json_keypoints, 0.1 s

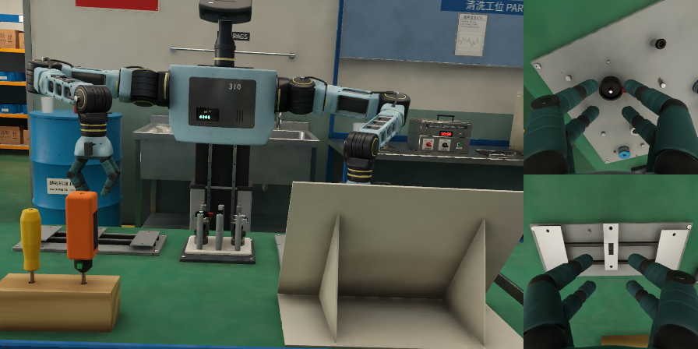R 389 -293 126, 0 0 -100, 0 100 0, 39, tips 18 -28 131, 19 27 131, -19 27 131, -19 -27 131. L 395 357 46, 0 0 -100, 92 -38 0, 28, tips 19 22 131, 19 -22 131, -19 -22 131, -19 22 131. Base. Camera 1563 62 415, -98 4 -19, 4 100 5
{"right": {"points": [388.8, -293.0, 246.0, 388.6, -322.1, 125.9, 388.8, -263.4, 126.1], "thumb": [18.5, -27.6, 130.7], "index": [18.6, 27.3, 130.8], "middle": [-18.6, 27.1, 130.7], "ring": [-18.6, -27.0, 130.6]}, "left": {"points": [395.5, 357.3, 165.6, 417.7, 348.1, 45.6, 373.2, 366.5, 45.6], "thumb": [18.5, 22.3, 130.9], "index": [18.6, -22.1, 130.6], "middle": [-18.6, -22.3, 130.9], "ring": [-18.6, 22.1, 130.7]}, "base": [0.0, 0.0, 0.000]}

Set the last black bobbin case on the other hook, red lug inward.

{"right": {"points": [388.7, -293.1, 246.0, 388.5, -322.4, 126.0, 388.7, -263.1, 126.1], "thumb": [18.5, -28.0, 130.6], "index": [18.6, 28.0, 130.6], "middle": [-18.6, 27.8, 130.6]}, "left": {"points": [395.8, 356.9, 153.1, 417.9, 348.3, 33.0, 373.2, 365.4, 33.1], "index": [18.6, -22.2, 130.5], "ring": [-18.6, 22.2, 130.7]}, "base": [-0.1, -0.1, 0.000]}
